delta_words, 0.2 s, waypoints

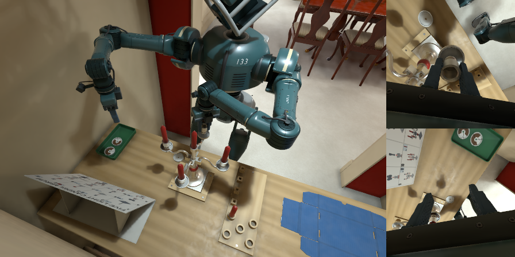R -303 600 580, 0 100 1, -30 -1 95, 66. L 58 708 597, -2 100 -4, 95 3 32, 30. Base. Camera 961, 1 77 64, 100 -1 0

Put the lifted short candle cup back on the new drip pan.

R right 1 tipaway 0 L right 2 down 7 away 2 tipaway 0 close 9 B500500500
